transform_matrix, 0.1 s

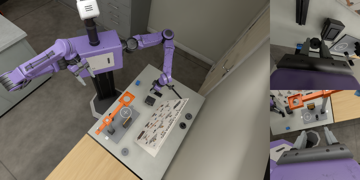R 309 -96 445, 39 25 -89, 53 -85 0, 60. L 344 350 114, -13 -29 -95, 72 -69 11, 34. Base. Camera 812 -30 1166, -43 20 -88, 34 94 5
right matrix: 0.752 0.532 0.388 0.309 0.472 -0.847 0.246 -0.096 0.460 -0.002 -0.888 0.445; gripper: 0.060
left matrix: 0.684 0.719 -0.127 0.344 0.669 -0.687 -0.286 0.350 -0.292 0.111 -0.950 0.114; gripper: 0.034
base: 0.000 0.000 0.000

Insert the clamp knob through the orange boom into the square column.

right matrix: 0.752 0.533 0.388 0.308 0.472 -0.846 0.247 -0.096 0.460 -0.003 -0.888 0.445
left matrix: 0.608 0.787 -0.104 0.386 0.737 -0.608 -0.296 0.309 -0.296 0.103 -0.949 0.138; gripper: 0.024
